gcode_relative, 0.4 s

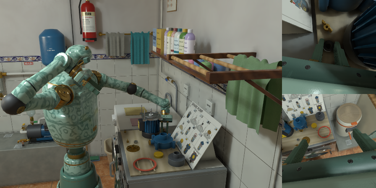R 313 -302 477, 73 15 -67, 28 -95 10, 110. L 584 249 30, 8 -61 -79, -99 -12 -1, 25. Base. Camera 767 -1378 797, -21 94 -28, 98 21 0

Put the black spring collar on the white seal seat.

T2 G91 G1 X-7.0 Y26.9 Z31.0 A1.7 B0.1 C-4.0 S0.0
